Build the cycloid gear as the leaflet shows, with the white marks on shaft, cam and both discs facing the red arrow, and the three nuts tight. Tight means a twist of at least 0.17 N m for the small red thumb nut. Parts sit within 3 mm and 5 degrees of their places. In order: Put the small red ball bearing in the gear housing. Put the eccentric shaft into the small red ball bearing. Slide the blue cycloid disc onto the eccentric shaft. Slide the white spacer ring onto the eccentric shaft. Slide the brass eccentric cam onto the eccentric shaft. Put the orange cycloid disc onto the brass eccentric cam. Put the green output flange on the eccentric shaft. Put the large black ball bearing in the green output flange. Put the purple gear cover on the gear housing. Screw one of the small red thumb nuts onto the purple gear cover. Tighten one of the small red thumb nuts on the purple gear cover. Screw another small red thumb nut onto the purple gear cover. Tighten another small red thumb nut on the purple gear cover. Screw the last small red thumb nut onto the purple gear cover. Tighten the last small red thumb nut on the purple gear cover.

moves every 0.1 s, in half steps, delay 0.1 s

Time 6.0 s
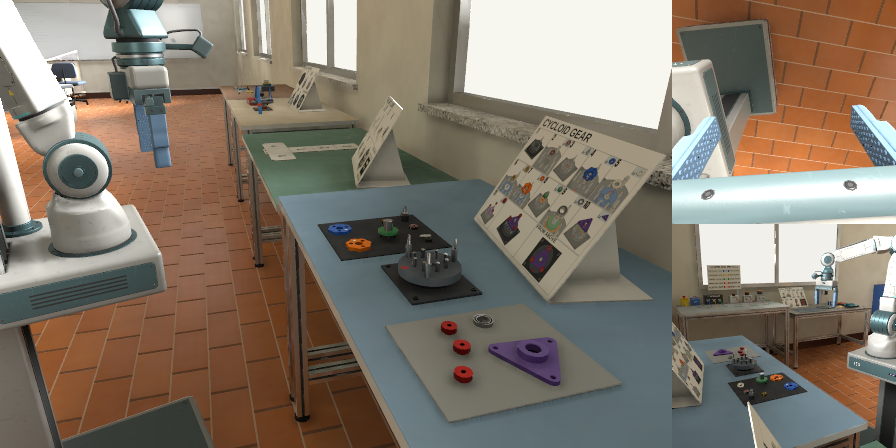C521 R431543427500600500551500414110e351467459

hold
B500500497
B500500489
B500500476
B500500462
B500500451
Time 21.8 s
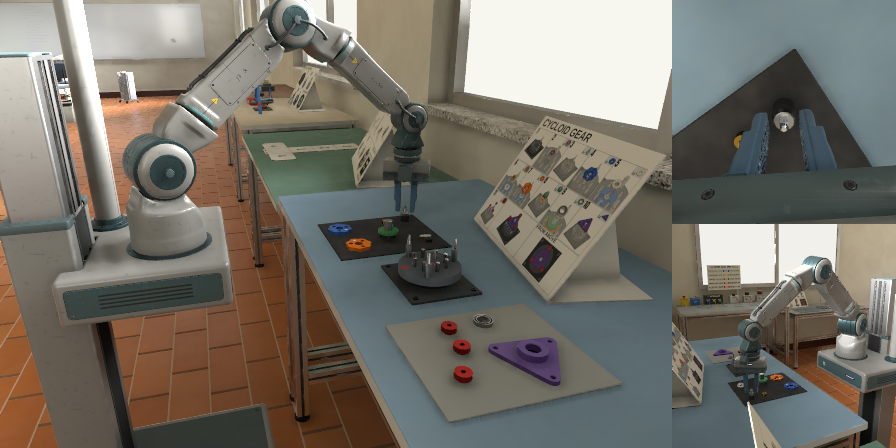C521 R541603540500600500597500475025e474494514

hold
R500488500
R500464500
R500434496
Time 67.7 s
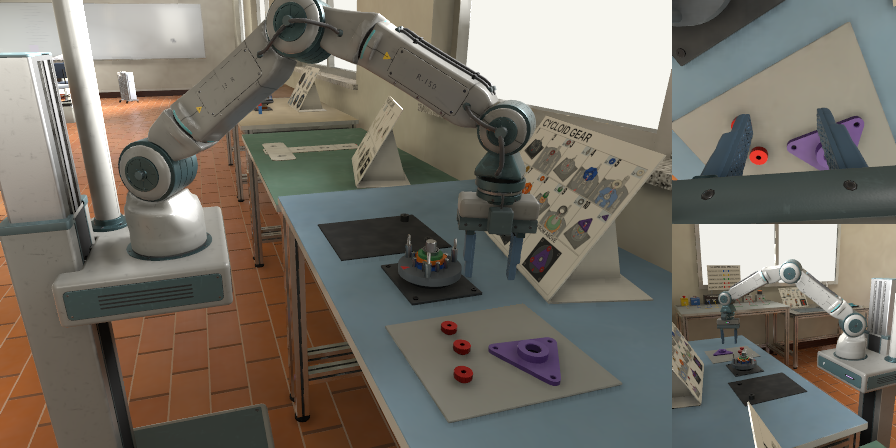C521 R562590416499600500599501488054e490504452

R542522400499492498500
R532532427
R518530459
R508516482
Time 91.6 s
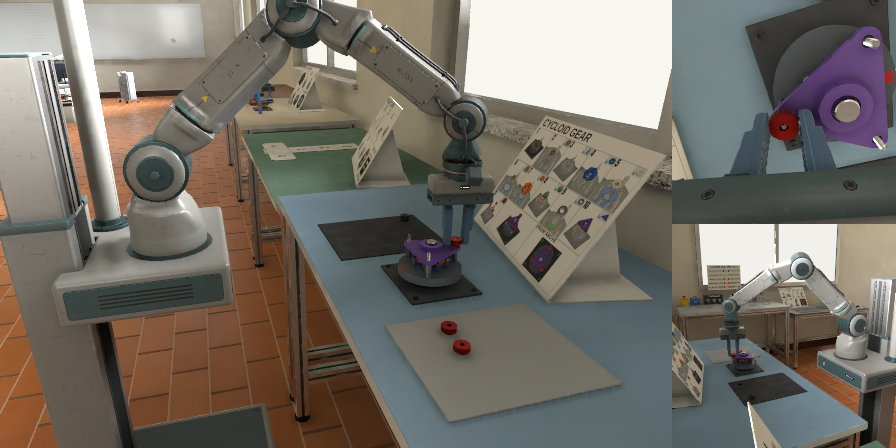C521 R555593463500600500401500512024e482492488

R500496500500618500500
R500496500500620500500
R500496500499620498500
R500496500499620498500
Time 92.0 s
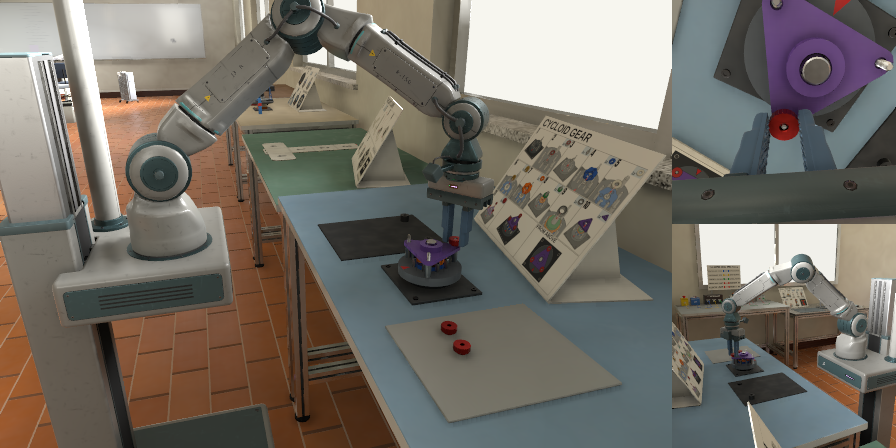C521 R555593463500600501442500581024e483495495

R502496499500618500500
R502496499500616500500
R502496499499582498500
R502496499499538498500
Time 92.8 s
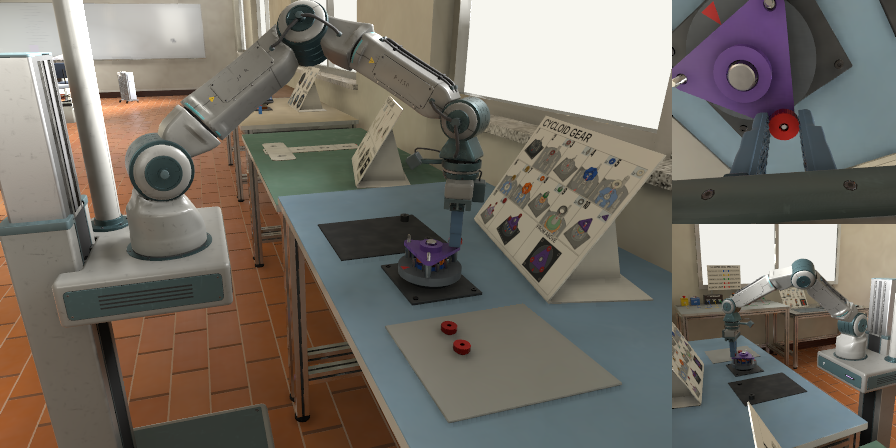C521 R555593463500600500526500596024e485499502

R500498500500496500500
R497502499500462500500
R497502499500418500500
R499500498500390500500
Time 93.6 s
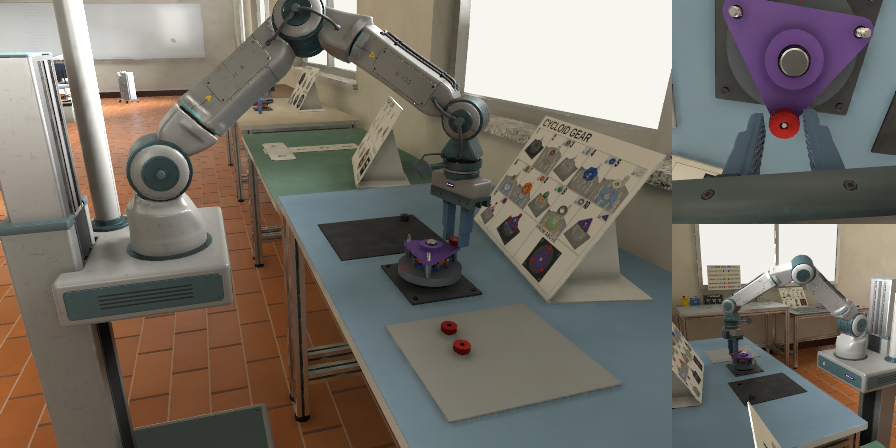C521 R555592463500600500434500575032e483493492

R499500498500382500500
R499500498500382500500
R498500501500382500500
R500498500500380500500
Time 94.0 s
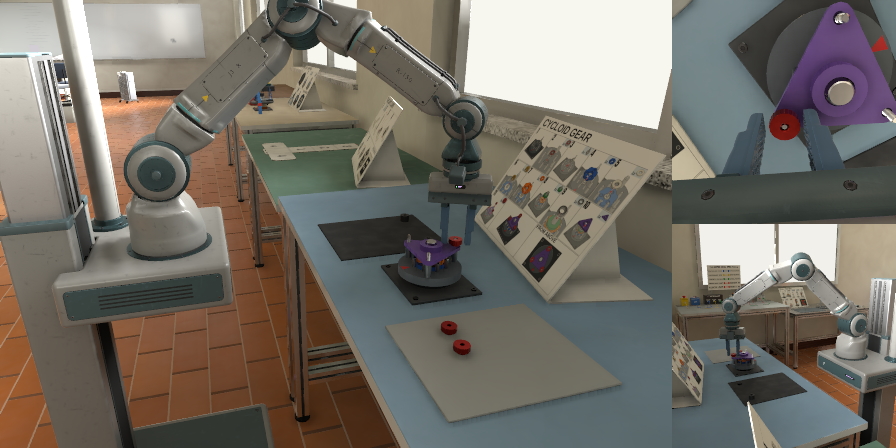C521 R555592463501600500400501502032e482491485

R500500500500380500500
R500500500500382500500
R500500500500382500500
R500500500500382500500
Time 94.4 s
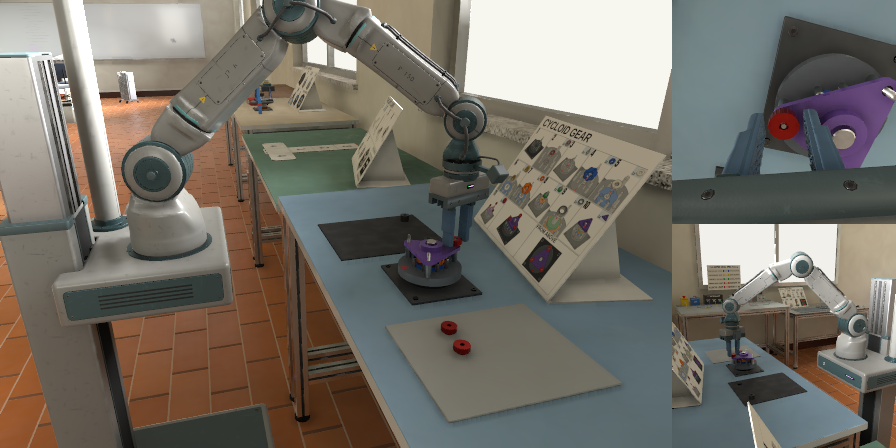C521 R555592463501600500431501428032e481489477

R500500500500380500500
R500500500498380501500
R500500500498382501500
R500500500500382500500
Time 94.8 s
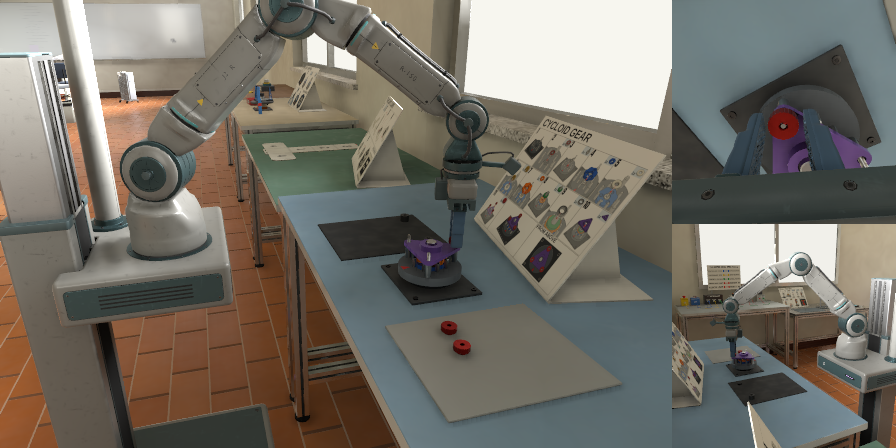C521 R555592463500600500507500400032e480489470

R500500500500382500500
R497500499500380500500
R498500501500380500500
R500500500500382500500
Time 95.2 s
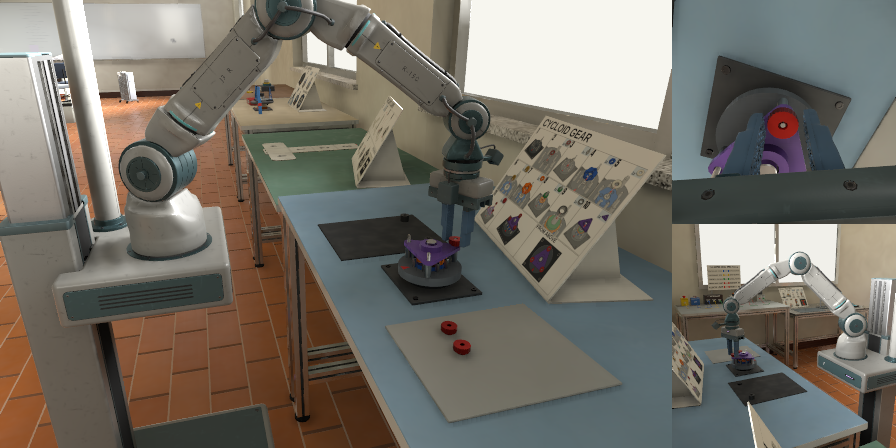C521 R555592463500600500578500438032e480489463

R500500500500382500500
R500500500500382500500
R500500500500380500500
R500500500499380498500
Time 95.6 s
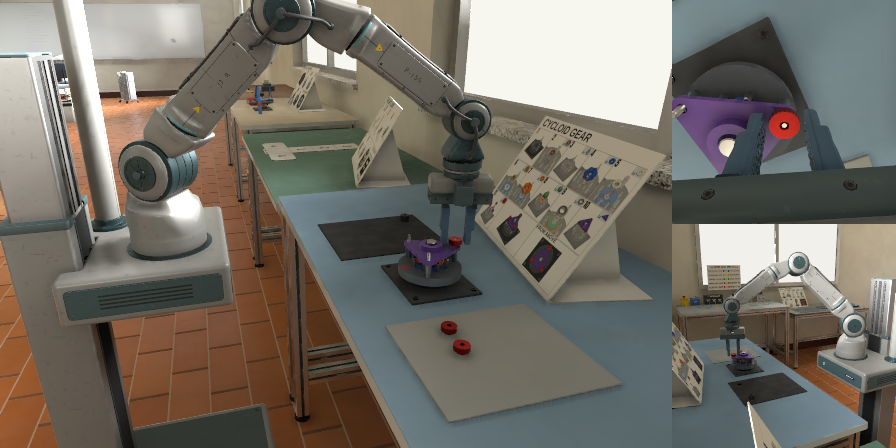C521 R555592463500600500599500515032e480490456

R500500500499380498500
R500500500500382500500
R500500500500382500500
R500500500500382500500
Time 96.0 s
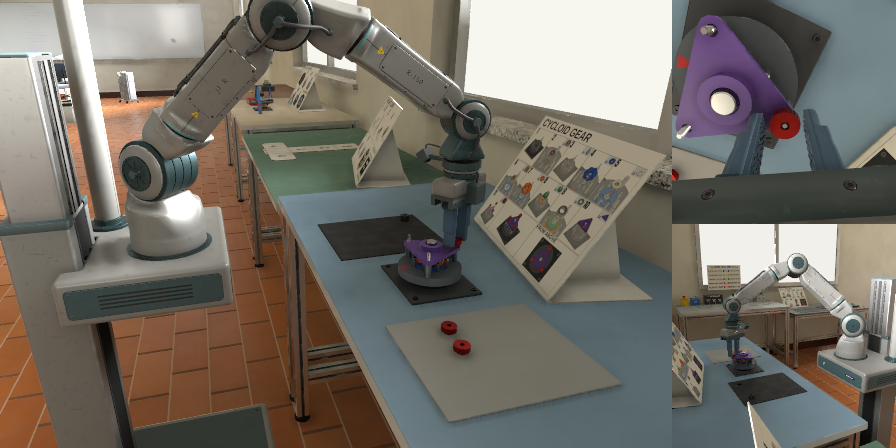C521 R555592463500600500556500583032e479492449

R498500501500384500500
R500500500500418500500
R500500500502462499500
hold
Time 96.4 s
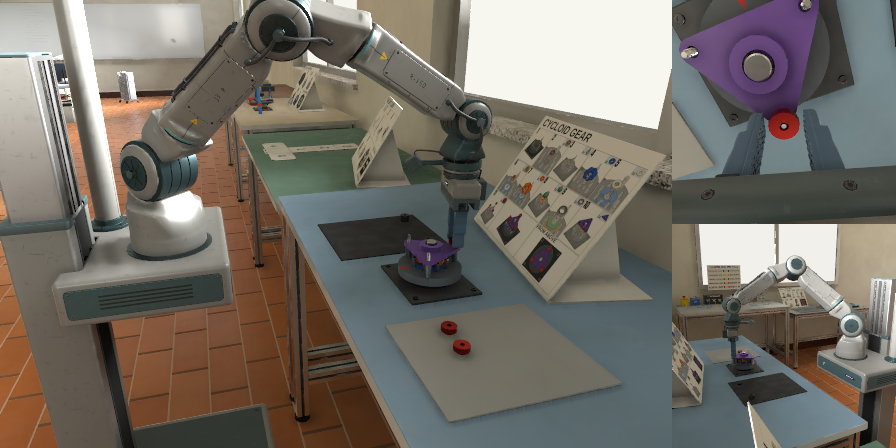C521 R555592463501600500492500600032e479494444

hold
hold
hold
R499500498500500500468
hold
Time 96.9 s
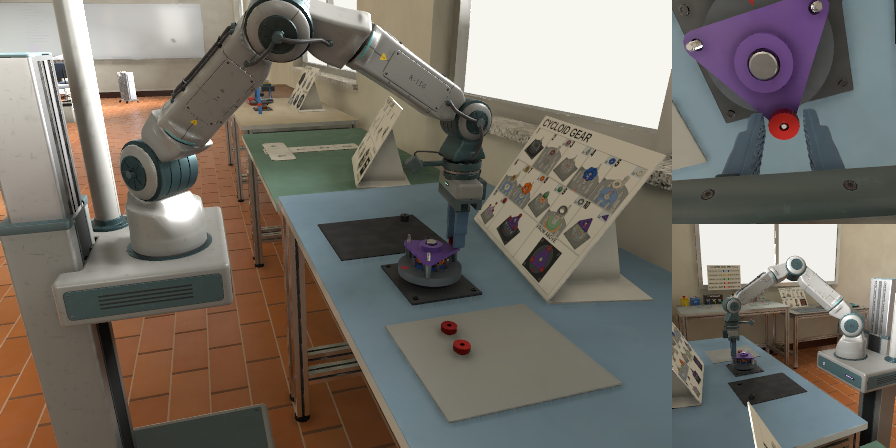C521 R555592463501600501491499600032e479494443

hold
hold
R500500500498518501500
R500500500500560500500
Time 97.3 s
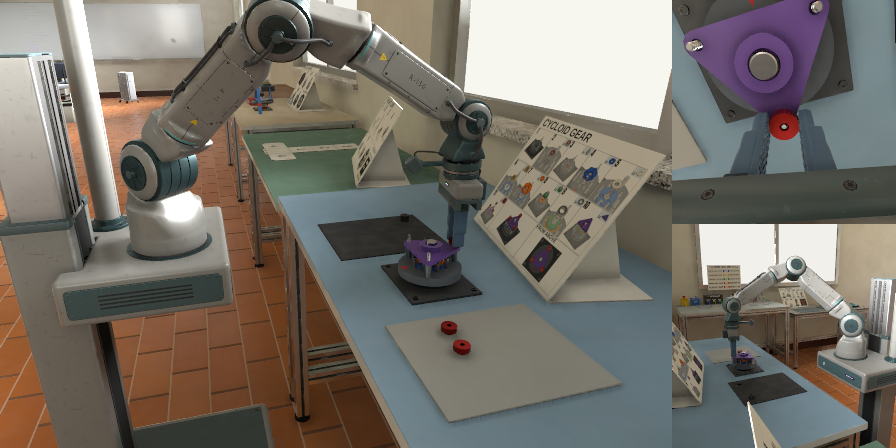C521 R555592463501600501491499600024e479494444

R500500500500598500500
R500500500500616500500
R500500500501620502500
R499500498501620502500
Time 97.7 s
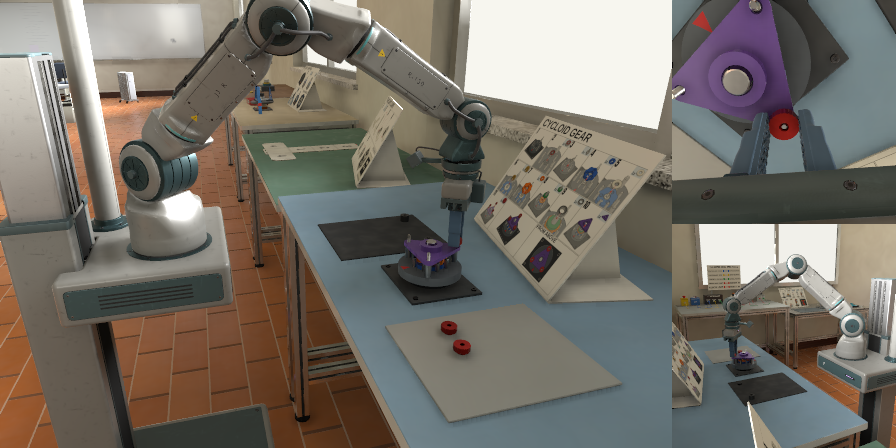C521 R555592463501600500546499589024e479492449

R499500498501618502500
R499500498500618500500
R499498498498620501500
R499498498499620503500
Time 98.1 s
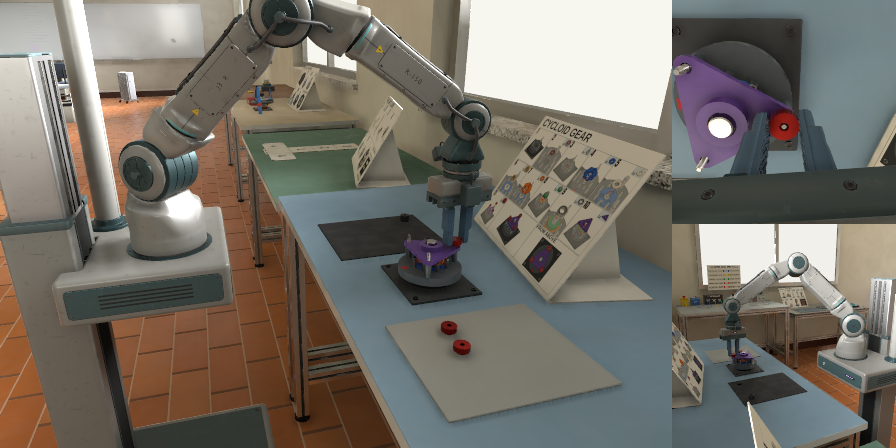C521 R555592463501600501599499516024e479490458

R499498498501618502500
R499498498500618500500
R499498498500620500500
R499498498501620502500
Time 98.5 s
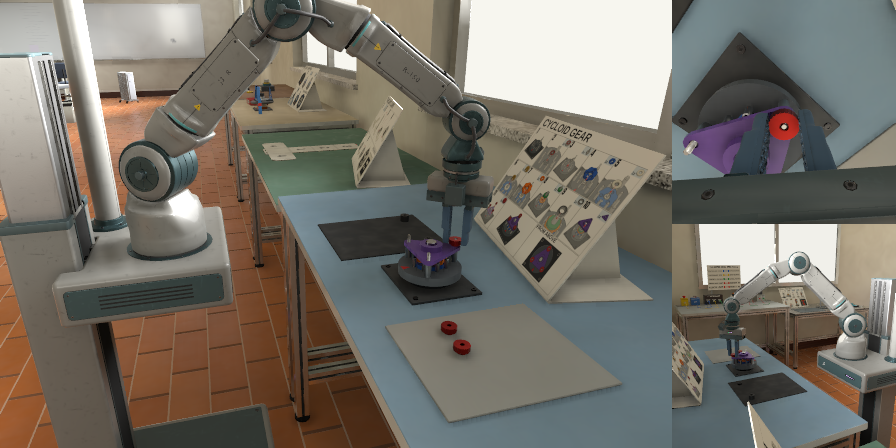C521 R555592463501600501579500438024e480489465

R499498498501620502500
R499498498501618502500
R499498498500618500500
R497498499500618500500
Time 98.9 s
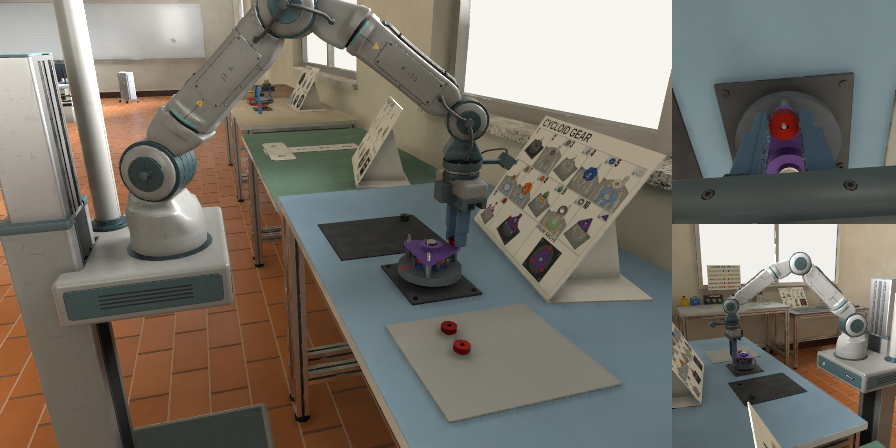C521 R555592463501600501508501400024e480489472

R497498499501620502500
R497498499501620502500
R497498499501620502500
R500498500500618500500
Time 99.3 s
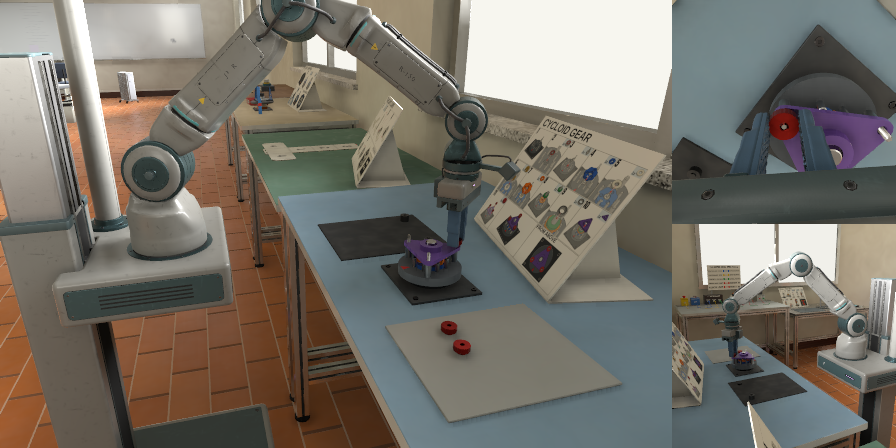C521 R555592463501600501431501427024e481489479

R500498500500618500500
R500498500500618500500
R500498500500620500500
R500496500500620500500
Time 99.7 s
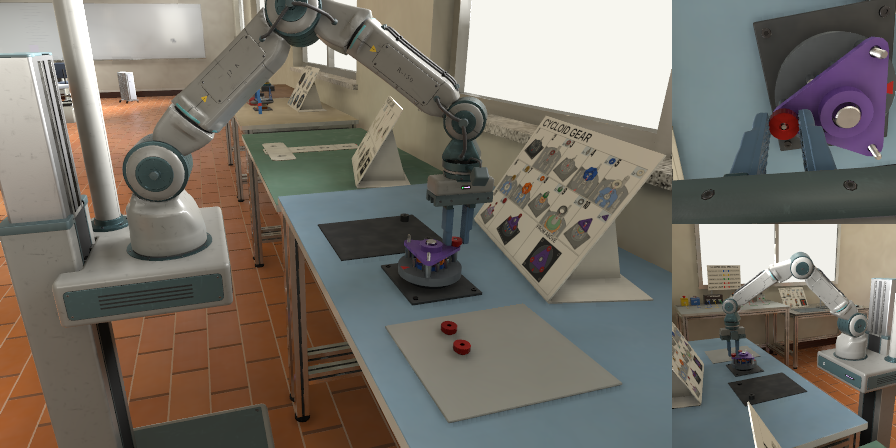C521 R555593463501600500400501501024e482491487

R500496500500620500500
R500496500500618500500
R500496500500618500500
R500496500500618500500
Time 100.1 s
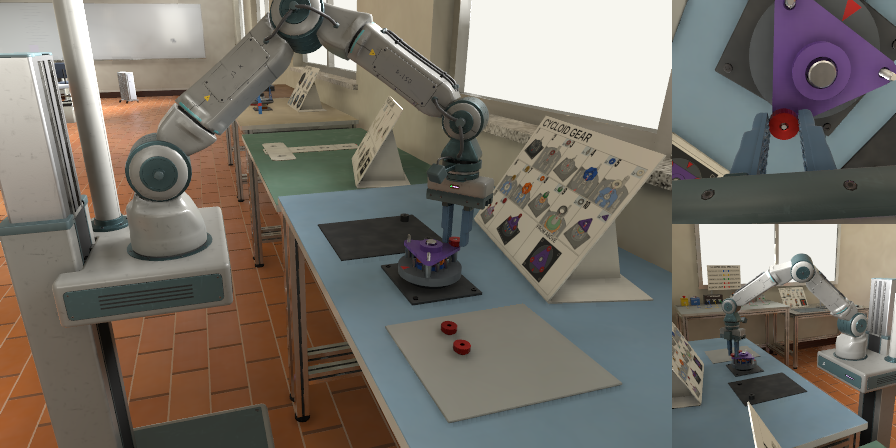C521 R555593463500600500433500574024e483494494

R500496500500620500500
R502496499499620498500
R502496499499602498500
R502496499499560498500
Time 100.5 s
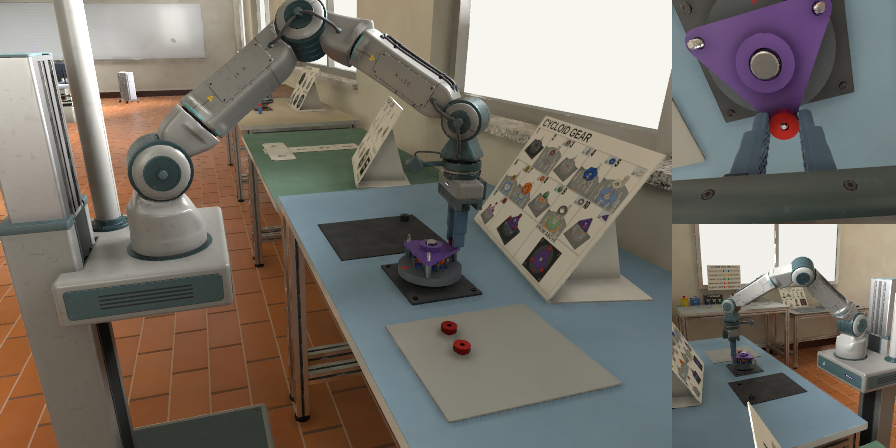C521 R555593463500600500510500600024e484498501

hold
hold
R502496499500498500510
R502496499500498500508
